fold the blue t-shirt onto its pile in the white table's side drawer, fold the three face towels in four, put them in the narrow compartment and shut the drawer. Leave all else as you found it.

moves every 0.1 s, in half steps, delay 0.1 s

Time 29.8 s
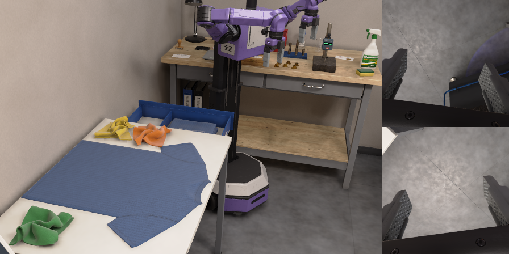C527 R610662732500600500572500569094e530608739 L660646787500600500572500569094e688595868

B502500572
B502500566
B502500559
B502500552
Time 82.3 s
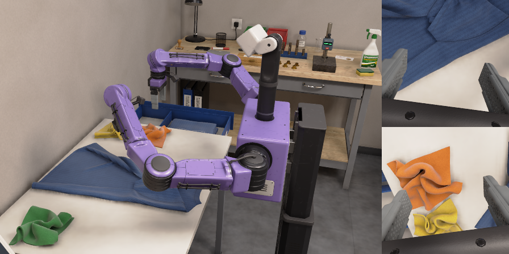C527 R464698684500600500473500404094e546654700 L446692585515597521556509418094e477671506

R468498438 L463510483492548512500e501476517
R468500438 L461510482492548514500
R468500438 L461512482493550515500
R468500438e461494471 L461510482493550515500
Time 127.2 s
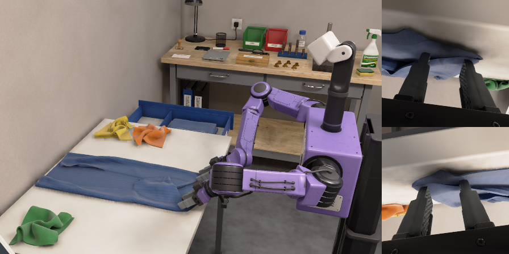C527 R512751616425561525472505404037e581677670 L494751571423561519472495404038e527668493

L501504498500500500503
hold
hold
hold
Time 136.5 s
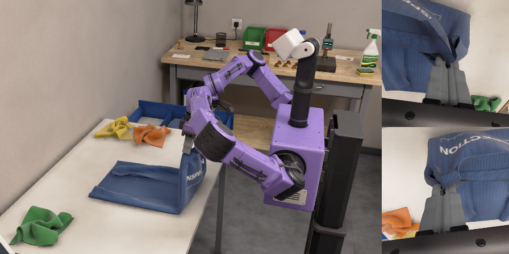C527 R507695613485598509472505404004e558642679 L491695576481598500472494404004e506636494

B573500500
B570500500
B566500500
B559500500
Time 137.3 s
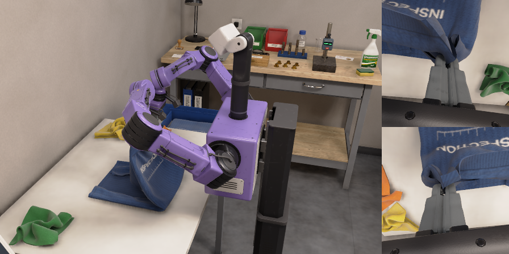C527 R460695626485598509472505404004e514642692 L444695589482598500472494404004e462636506

hold
hold
hold
hold
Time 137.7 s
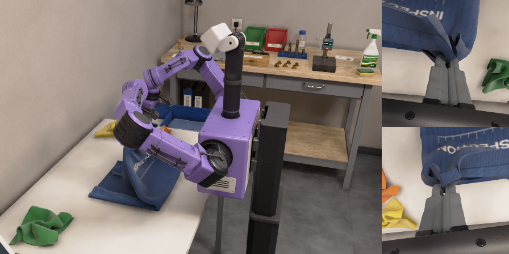C527 R458695627485598509472505404004e512642692 L442695590481598500472494404004e460636506

L498500501
hold
hold
hold
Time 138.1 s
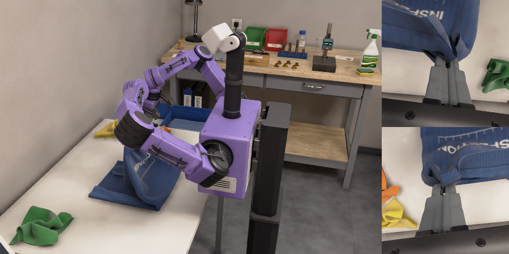C527 R458695627485598509472505404004e512642692 L441695590481598500472494404004e460636507

hold
hold
hold
hold
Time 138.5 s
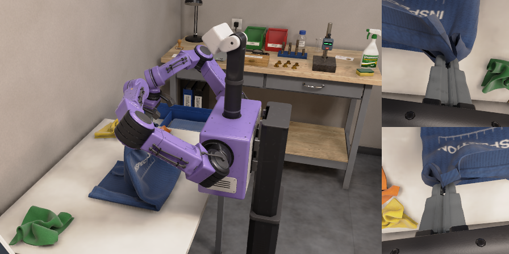C527 R458695627485598509472505404004e512642692 L442695590481598500472494404004e460636507

hold
hold
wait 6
R486516504498500493500 L491514503498500493500
R472530508497500489500 L482530505498500487500
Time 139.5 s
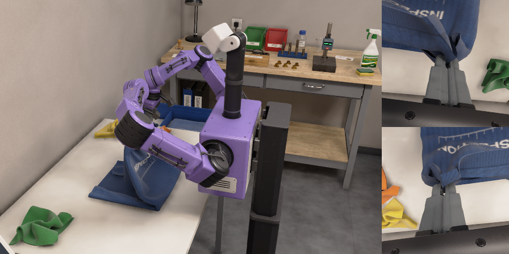C527 R458695627485598509472505404004e512642692 L442695590481598500472494404004e460636507

R459544513495502482500 L471544508495500482500
R452550515494502479500 L466550509496500480500
R450552514494502479500 L466550509494498479500
R452552513494500479500e456538487 L469550507494498477500e471538529
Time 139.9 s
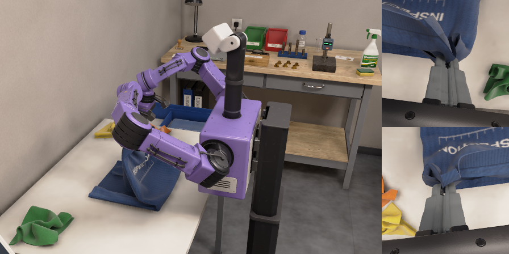C527 R452701629494600507472505404004e507646691 L438701591490599497471495404004e457640510

R455554512494500479500e455542482 L469554507494498477500e470542531
R453560509494502477500e454544480 L467560505494498477500e470546531
R452564508492502477500e453544476 L465564504493500475500e471546533
R452566508493502475500e452544471 L466566502493500475500e473546536
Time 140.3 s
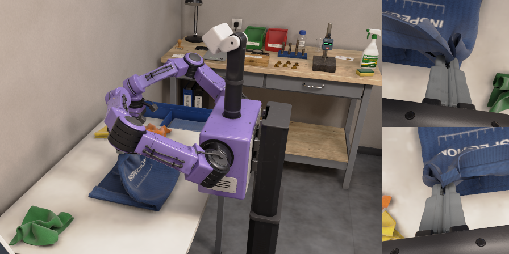C527 R446708630504600504472505404004e502651689 L434708592501600494472495404004e453645514

R454566507493502475500e453546469 L466566502493498475500e474548538
R454566507492502477500 L468566503492498477500
R458566506492502477500 L470566503494498477500
R461566505492500477500 L474564503494498477500
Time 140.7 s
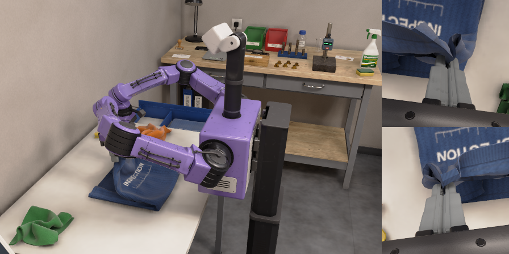C527 R439718631518598500471505404004e494658684 L428718592515598490472495404004e449652520

R467566507492500477500 L476566503494498477500
R467566505494500479500 L477566501494500477500
R469564505494502479500e464556454 L479566502494500477500e486558546
R469564505494502479500 L479564502494498477500e488562547
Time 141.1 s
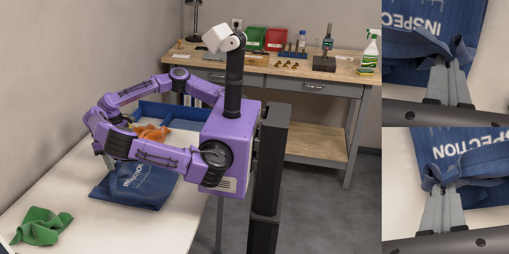C527 R432729632531595496472505404004e486667675 L424729593528595487472495404004e446661528

R475560505494502479500 L482560503494498479500
R482554503494500479500 L485554502493498481500
R489548503495500482500 L489548503493500481500
R491546502495500482500 L491544502493500481500
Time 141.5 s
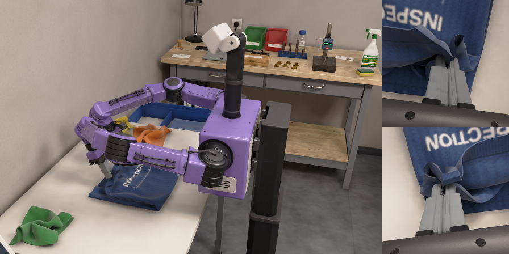C527 R428738633542590492472505404004e482675667 L421738593539591484472495404004e445669535

R491544502495502482500 L493544504495500482500
R491544502494502484500 L493542502495498482500
R493532502495500488500 L493532502
R496520501498500493500
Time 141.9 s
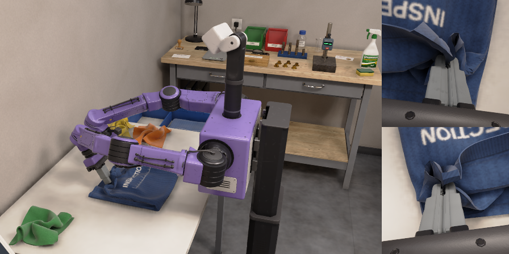C527 R427745633550586489471505404004e479682658 L420745594548586481472495404004e446677543

hold
hold
hold
L500502500
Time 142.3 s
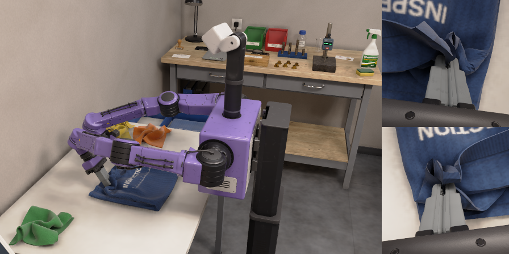C527 R427746633552585489472505404004e478683656 L419746594549585481472495404004e446678544

R500500500
hold
R497502503 L496502499
R489506507 L488506498
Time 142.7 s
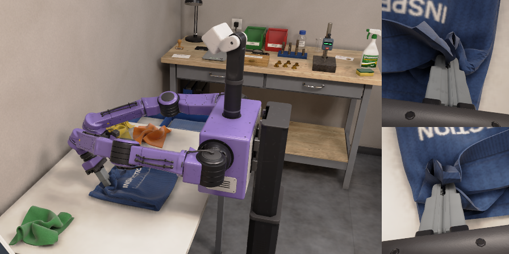C527 R427746633552585489472505404004e479683656 L419746594549585481472495404004e446678544

R487508509 L484508499
R489508507
hold
hold
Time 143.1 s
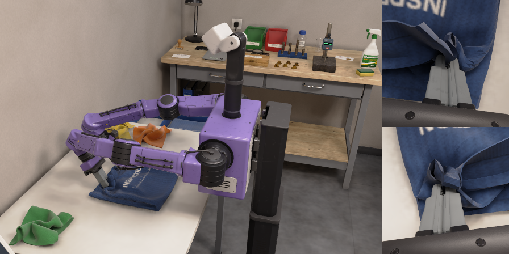C527 R425747635552585489472505404004e478685652 L417747594550585481472495404004e447680546

hold
hold
hold
R499500504500500500507 L497502497500500500510
R500500508500500500518 L493502494500500500518
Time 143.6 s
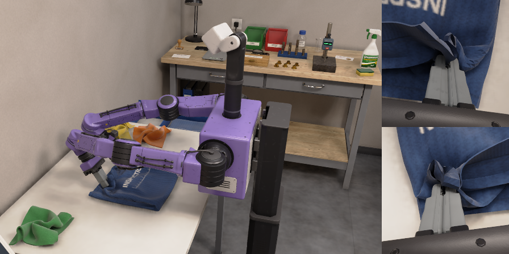C527 R425747635552585489472505404004e478686651 L417747594550585481472495404004e447680546

R499500510 L492502491
R498500512500500500511 L492500491500500500511
R498500512 L493500489
R500500513500500500511 L493498489500500500511
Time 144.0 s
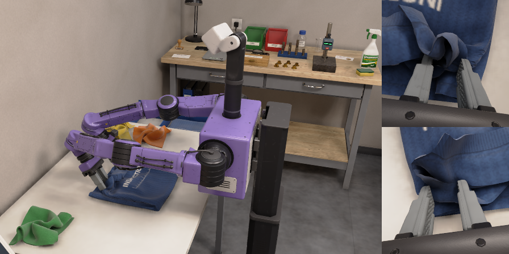C527 R425748636552585489472505404033e478686652 L416748592550585481472495404033e447680546

R500500513 L493500489
R498498514 L490498491
R490494514502500507500 L483496495502502507500
R479490515504500514504 L475490501504502514504
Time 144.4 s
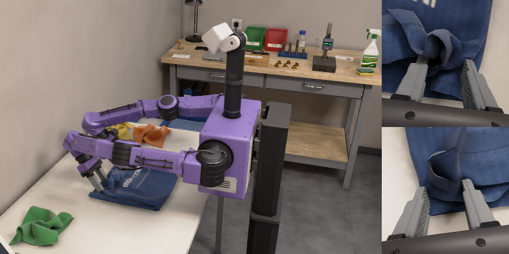C527 R424747639552585489472505404044e478686652 L414747591549585481472495404044e447680545

R470486516506498521500 L468486503506502521500
R466484517507498525500 L463484504507502525500e492478477
R466484517508498528500 L461482505507500527500
R468478517508498528509 L463480504507500525509
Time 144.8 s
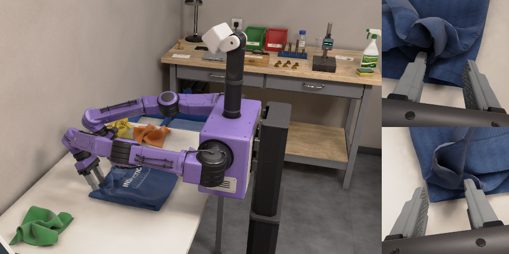C527 R420745641542590493472505404048e479682656 L409745591539591484471495404048e446677543

R481460515508498523500e516458557 L470460502508500523500
R496438513506500521506 L478438496506502521506
R511418514505500518500 L488418490507502519500
R517408511505500518507 L491408487505502518507
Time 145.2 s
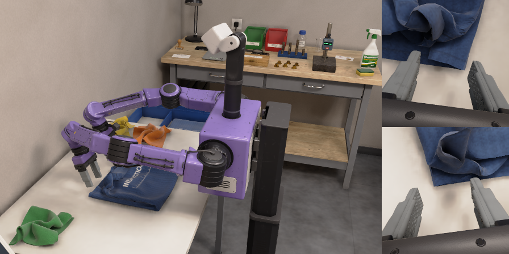C527 R417738643531595496472506404063e481674666 L405738591528595487471495404063e445670537

R520406510503498518500 L494406486506500516500e504438453
R524408509504498516505 L498408487504500516505e509440457
R544414499502500509500 L524414482502500509500e510446447
R568420489500500500505 L555420477500500500505e514442439
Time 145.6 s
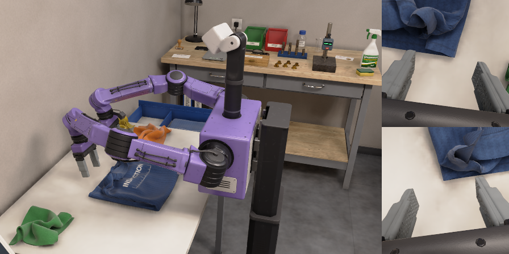C527 R420726645523597498472505404075e485665673 L404726589520597489472495404075e446663532

R590426479498500493500 L582426470498500493500e518442432
R600428474497500489504 L596428466498500491505e522440434
R602430472497500489500 L600430465497500489500e525442437
R602430472496502486505 L602430466497500489504e529446440
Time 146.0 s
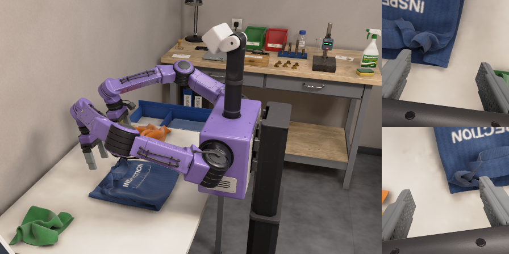C527 R435713641525597498472505404084e495654682 L418713584522597488471495404085e449651520

R604432473496502486500 L602432466496500486500e531448445
R604432473496502486505 L602430466496500486505e534450448
R604432473498500487500 L602430466496500486500e535452452
R597434475497500489500 L598434467495498488500e537456455
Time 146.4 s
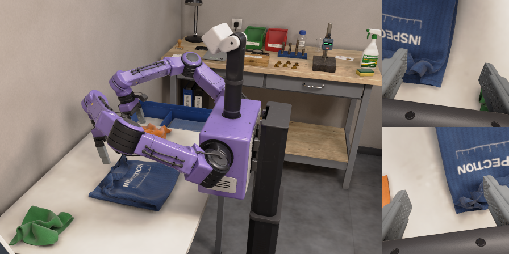C527 R448704638530595496471505404094e501648686 L431704580527595487471495404094e453645513

R573450480 L573452474
R543470488498500493500 L544472484
hold
hold
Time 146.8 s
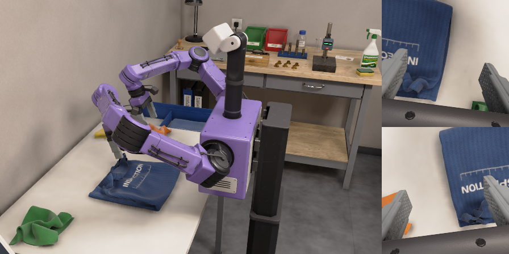C527 R459696635533594495472505404094e508643689 L442696576530594486472495404094e458640507

hold
hold
R498506499501488504500 L501508504500512506500
R492512498503476511497 L500518506502526515495
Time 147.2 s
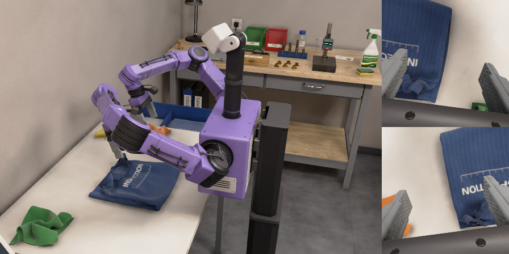C527 R459696635534594495472505404094e508643688 L442696576531594486471495404094e458639507

R486518498504464516500e489518503 L499528510501536523500
R484522497503460518495 L498530512500542527500
R484522497503458518500 L498530512500542527500
R484522497503458518500 L498530514500542527495e489514503
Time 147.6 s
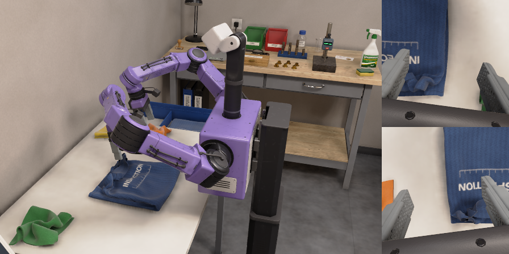C527 R457699635526596502491505401089e506645689 L442701578515597481454490412089e457640508

R484520497503456518500 L498530514502542528500e487518500
R482520497504456520496 L498530514502542528500e488520498
R483520495504458520500 L498530514502542528500e490518499
R483520495504458520500 L500528515502542528496e490518499
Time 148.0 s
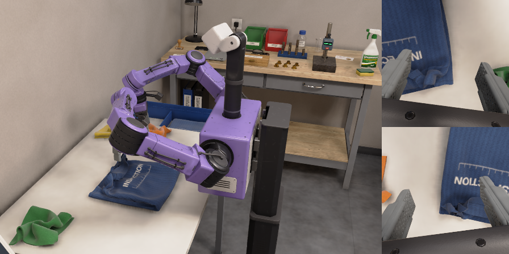C527 R455703634515598509513507401085e504648690 L441705580497598480437483424084e455643508

R485520495503458518500 L500528515502542528500
R485520495503458518497 L499528516502542528497
R483520495503458518500e494534513 L499530516500542527500
R483520495503458518500e494536513 L499528516500542527500
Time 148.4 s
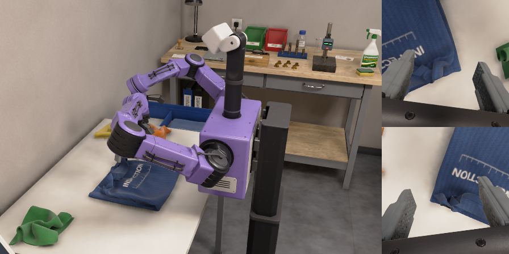C527 R452706633504599513534511407082e503652691 L441710582479596484425473439077e454646508

R483520495502458520500e497538516 L499528516500542527500
R483520493502458520497e498536514 L501528517502542528495
R483520493504458520500e498538514 L501526519502542528500
R483520493505458518500 L501528519502542528500
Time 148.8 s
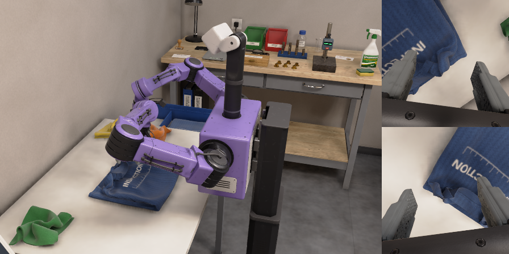C527 R450708633492599514550516415079e503657693 L441714584464593489419463454072e453648508

R481518492505456518500 L501526519502542528500
R481520492503458518496 L501528519500542527495e487532496
R483520493503458518500 L502526520502542528500e487536494
R484520491503458518500 L502526520500542527500e487538494
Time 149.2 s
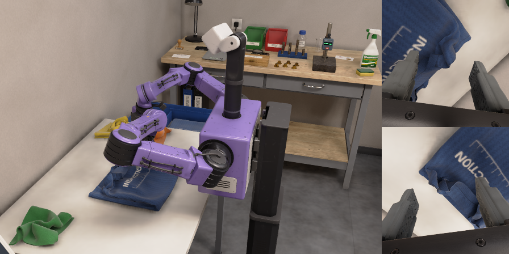C527 R447712631479597513568524430075e503664696 L441718588448585501417450475067e450653508

R484518491502458520500 L502526520502542528500
R484518491502458520497 L502526520502542528496
R484518491502458520500 L504526520502542528500
R484518491505458518500e510550516 L506524521502542528497
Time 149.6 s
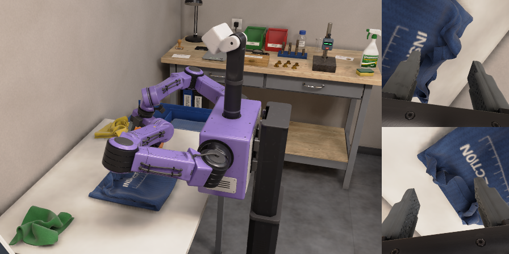C527 R444715630467594508579532447072e504670698 L441722591438577514422438492063e449659506

R484518489505456518500e514548517 L506524521500542527500e493540489
R484518489503460518500e514546515 L506524521501540525500e494540486
R490514493502470513500 L504518516501530519500
R493508496502482509497
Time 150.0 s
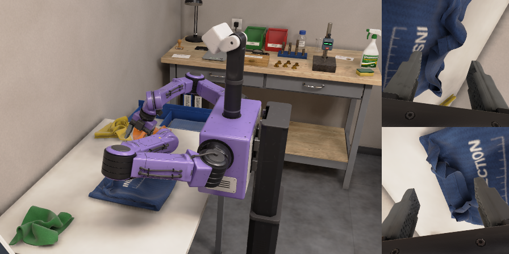C527 R442717628457590501585540466072e506677700 L442726594432568528431428507060e448665505

R499502498501492504497
hold
hold
R500500500
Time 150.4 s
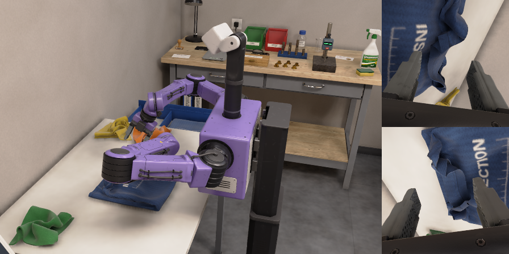C527 R442718628456590500585542469069e507678701 L442726594432567530433427510060e448665504

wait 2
R497514495500502506497 L490518505501500502497
R495526490500502513500 L480534511505498506493
R494540484501502517497 L473550515507498506500
R493544483502502521494 L468556517507498506497
